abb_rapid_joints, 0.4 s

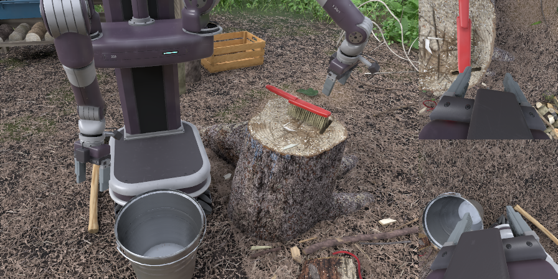R joints -6 56 48 99 18 -38 29, 326 -205 389, 27 -17 -95, -62 -78 -4, 80. L joints 63 35 61 36 155 -55 -22, 198 630 558, -33 9 -94, -40 89 23, 75. Torso joints 423. Camera 1077 -19 1024, -80 18 -57, 22 98 0
T_ROB_R: MoveAbsJ [-5.7,55.9,47.8,98.7,18.1,-38.5,28.9], vmax, fine, tool0;
T_ROB_R: g_MoveTo 80.0;
T_ROB_L: MoveAbsJ [63.1,35.1,61.3,35.5,155.3,-54.7,-21.5], vmax, fine, tool0;
T_ROB_L: g_MoveTo 75.0;
Set_torso [423.4];

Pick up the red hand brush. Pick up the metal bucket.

T_ROB_R: MoveAbsJ [-5.1,69.8,55.6,84.8,8.5,-64.3,32.1], vmax, fine, tool0;
T_ROB_L: MoveAbsJ [61.7,54.2,46.0,28.6,157.9,-74.8,-23.3], vmax, fine, tool0;
